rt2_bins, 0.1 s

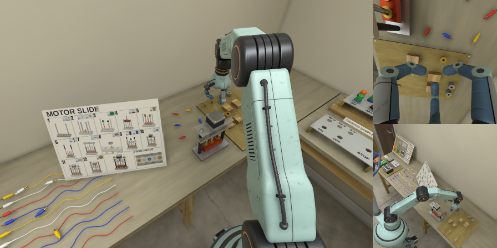R 513 -324 136, -1 0 -100, 94 -35 -1, 36, tips 0 -26 132, 22 13 133, -22 13 133. Base. Camera 38 167 697, 56 -37 -74, -55 -84 0

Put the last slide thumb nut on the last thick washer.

0 133 125 120 129 128 160 191 128 128 128 128 128 128 128 128 128 128 128 128
